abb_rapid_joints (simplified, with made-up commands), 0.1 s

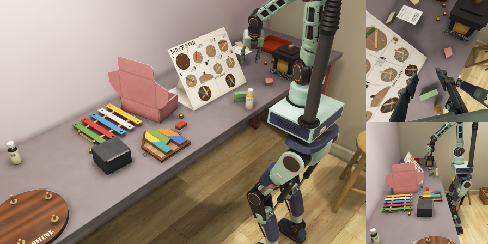R joints 32 -1 27 133 -23 34 -120, 408 -94 196, 25 -25 -94, -74 -68 -1, 57. Torso joints 402. Base. Camera -663 1407 1124, 59 -55 -59, -70 -72 -2
MoveAbsJ [32.0,-1.3,27.3,133.1,-22.7,34.3,-119.8], v10, fine, tool0;
g_MoveTo 56.5;
Set_torso [402.2];
Set_base [0.0,0.0,0.0];

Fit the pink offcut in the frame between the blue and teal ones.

MoveAbsJ [35.8,1.2,22.7,135.1,-24.7,28.7,-123.9], v400, fine, tool0;
Set_base [0.0,0.1,0.0];
